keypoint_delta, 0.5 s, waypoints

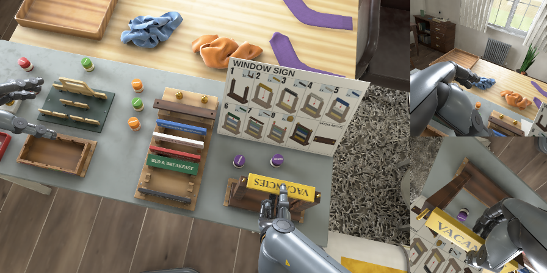R 201 804 152, 22 14 97, -5 99 -13, 30, tips 17 23 124, 26 70 124, 6 69 124, -13 41 66. L -312 522 259, 68 67 30, 42 -3 -90, 96, tips 17 13 122, 29 -106 123, 6 -107 125, -18 -107 121. Base. Camera 1858, 0 93 36, 100 0 0

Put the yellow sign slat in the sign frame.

R500500500500507499501492501t500507500i500496500m500495500r500500500 L500500500 B500500500
